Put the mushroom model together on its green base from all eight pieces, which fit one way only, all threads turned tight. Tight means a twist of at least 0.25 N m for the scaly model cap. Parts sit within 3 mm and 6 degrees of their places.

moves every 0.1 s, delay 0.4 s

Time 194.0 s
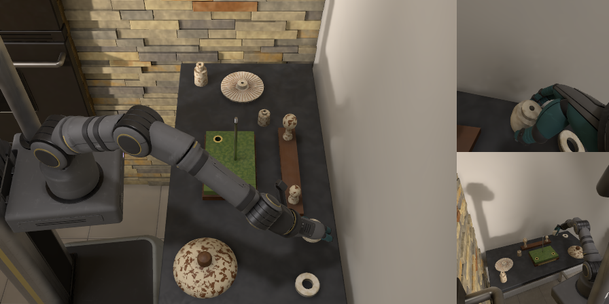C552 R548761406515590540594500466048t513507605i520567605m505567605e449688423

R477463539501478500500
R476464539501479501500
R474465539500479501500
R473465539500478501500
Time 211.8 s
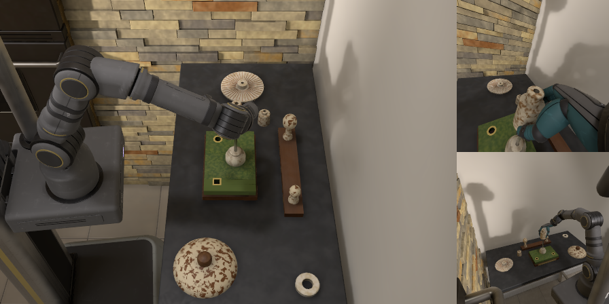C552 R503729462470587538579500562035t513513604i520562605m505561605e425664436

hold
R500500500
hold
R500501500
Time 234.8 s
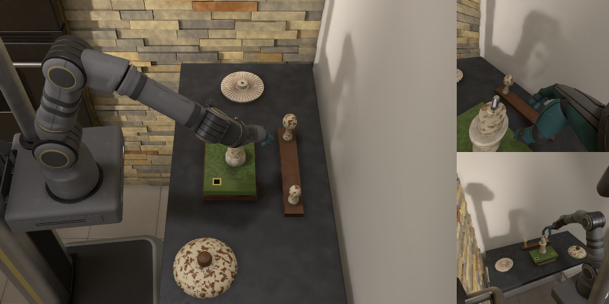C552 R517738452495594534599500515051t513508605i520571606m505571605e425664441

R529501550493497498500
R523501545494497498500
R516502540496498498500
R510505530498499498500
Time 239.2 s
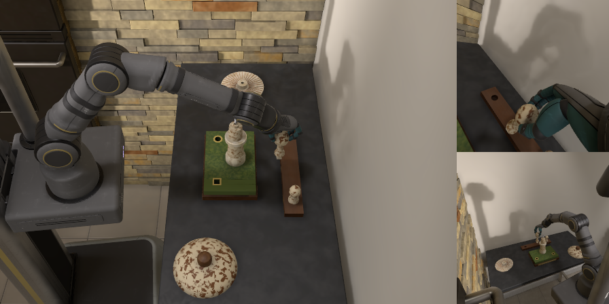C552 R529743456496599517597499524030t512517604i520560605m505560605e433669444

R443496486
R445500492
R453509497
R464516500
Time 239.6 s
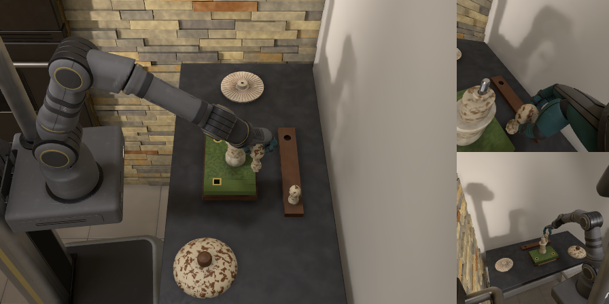C552 R510739445497599517597499524030t512517604i520560605m505560605e417661440

R478520501
R490519500
R498514500
R501507500500501501500
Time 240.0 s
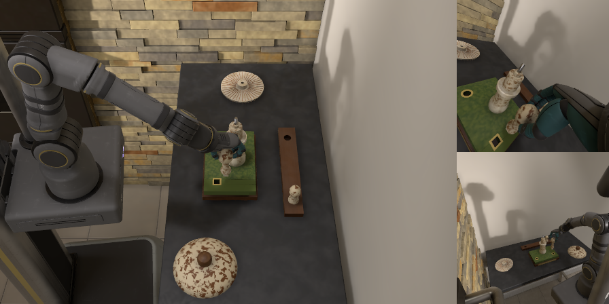C552 R492741443497599517597499524030t512517604i520560605m505560605e402658439

hold
hold
hold
hold
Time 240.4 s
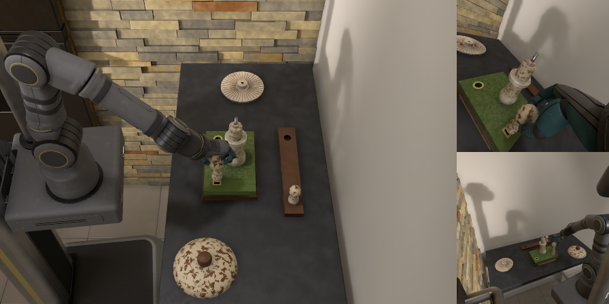C552 R490747444496599517597500524030t512517604i520560605m505560605e403658439

hold
hold
R501500500
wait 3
R500502499
R500503498
R500505498
R501505499
R501506500
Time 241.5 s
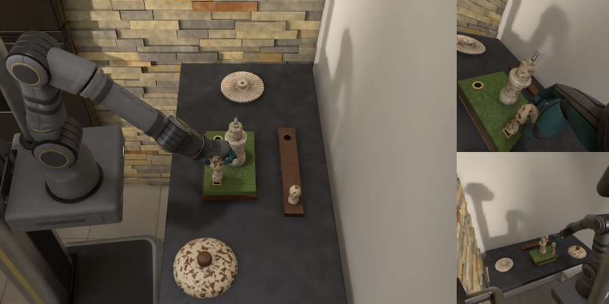C552 R490747444496598517597500524030t512517604i520560605m505560605e403658439

R501505500
R500505500
R500505500
R500506501
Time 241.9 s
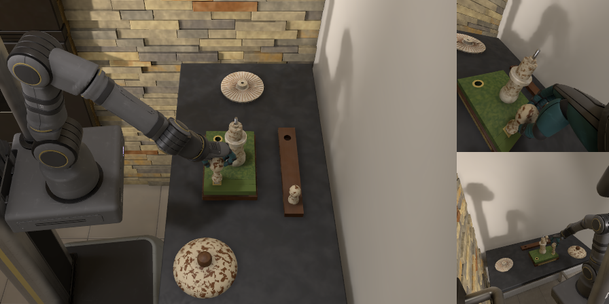C552 R490749443496598517597500523030t512517604i520560605m505560605e405658439

R501506501
R501505501
R501504500
hold
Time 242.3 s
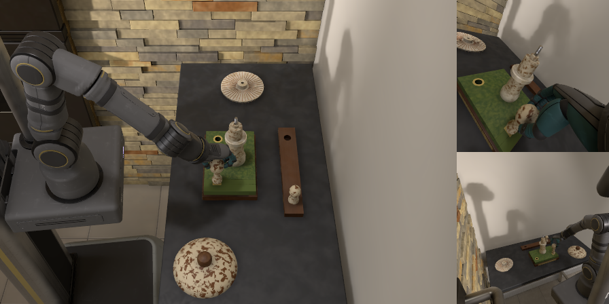C552 R490751444496598517597500523030t512517604i520560605m505560605e406658439

hold
hold
R501500500
hold
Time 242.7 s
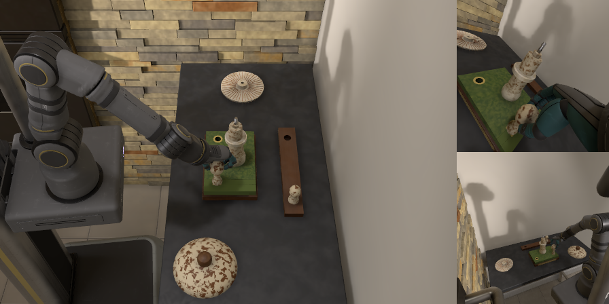C552 R490752444496598517597500524030t513517604i520560605m505560605e407658439

hold
hold
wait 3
Rt501527491m501487495
Rt501520495i499490498m500491497
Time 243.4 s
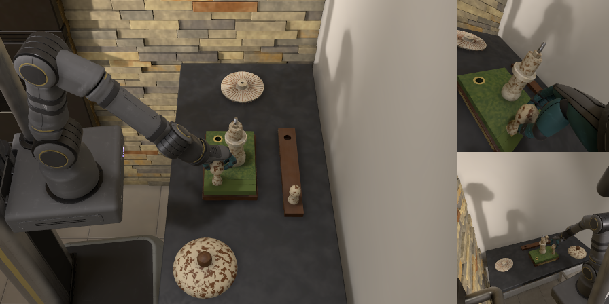C552 R490752444495598517597500524030t513517604i520560605m505560605e407658439

R501501500500499500500t500506499i500497499m500497499
R500501500500498500500t500499500i500501500m499500500
Ri500502500m500501500
R501499498500499500500t500499500i500502500m500502500
R503489494500499500500t500498500i500502500m500503500
R507479489t500494500i500506500m500506500
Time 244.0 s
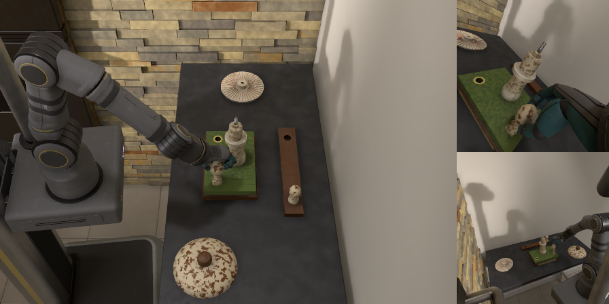C552 R490752444495599516597500525034t512515605i520561605m505561605e407658439

R517474484500499500500t500492500i500508500m500509500
R530476481500498500500t500499500i500502500m500502500
R546486480500497500500t500503500
R556495481500496500500
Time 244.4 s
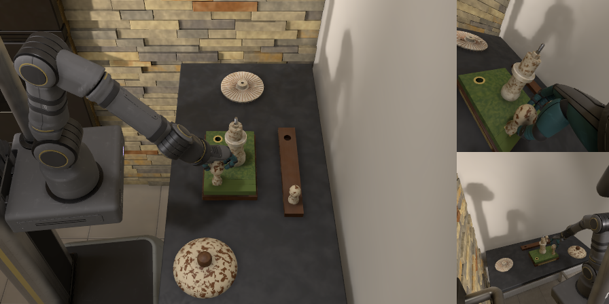C552 R491749442495599516597500526039t512512605i520564605m505564605e406658439

R562502484500495499500
R563506487500495499500
R562508490500496499500
R560508492500496499500
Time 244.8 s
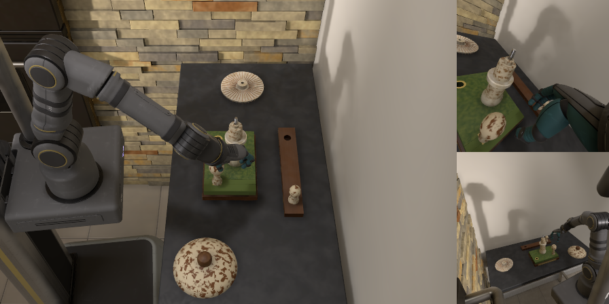C552 R505743435494598516596501529043t512511605i520567605m505567605e417661438

R554508493500497499500
R545508495500497499500
R532510497
R522511500
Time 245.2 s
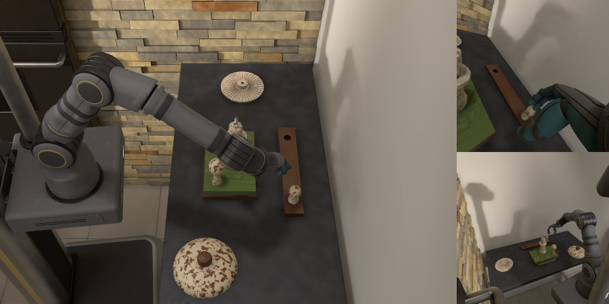C552 R527745431493598516594501535042t512512605i520567605m505567605e438672435

R511508500
hold
hold
R500500500500500499500
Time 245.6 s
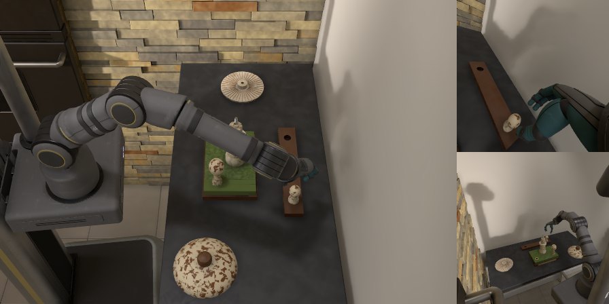C552 R540749430492599515593501538042t512512605i520567605m505567605e448684433

hold
R500502500
R500509501
R499519503
